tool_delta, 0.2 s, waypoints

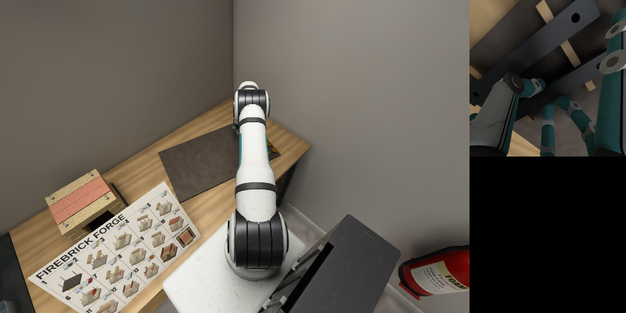R 48 870 833, 0 100 0, -87 0 -49, 22, tips 0 -19 146, 105 -34 136, 10 16 146, -11 16 146, -105 -34 136. Base. Camera 900, 0 80 61, 100 0 0

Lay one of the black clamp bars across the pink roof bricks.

R500500499500500500485t500514493i502499498m494490494r505489494l497499498 B500500500
